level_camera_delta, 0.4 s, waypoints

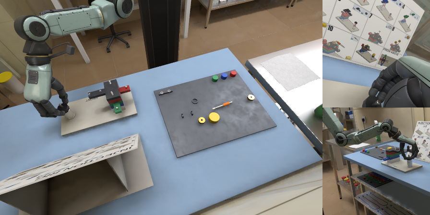R -390 510 331, 1 100 0, -17 0 -98, 29, tips 18 30 149, 31 78 150, 9 78 150, -13 52 67. Base. Camera 600, -4 85 53, 100 4 0

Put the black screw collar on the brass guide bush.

R500501500501561501485t504519496i499490497m499491497r500500500 B500500500
